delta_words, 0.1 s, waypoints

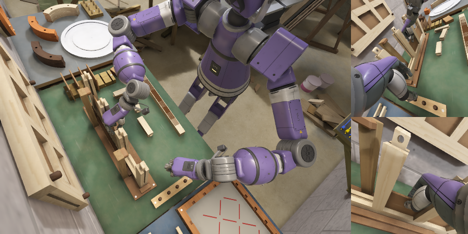R -138 783 366, -2 99 -16, -88 -9 -46, 0, tips 16 37 124, 16 56 126, 7 45 62, -10 43 56. L 131 745 200, 0 100 0, 97 0 -25, 46, tips 15 -16 125, 23 -77 126, 7 -77 125, -10 -40 66. Base. Camera 927, 13 85 50, 99 -15 0

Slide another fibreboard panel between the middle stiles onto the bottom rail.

R right 1 tipaway 1 open 8t500493500i499508500m500500502r500499503 L right 0 tipaway 0 open 1i500500500r500500499 B500500500
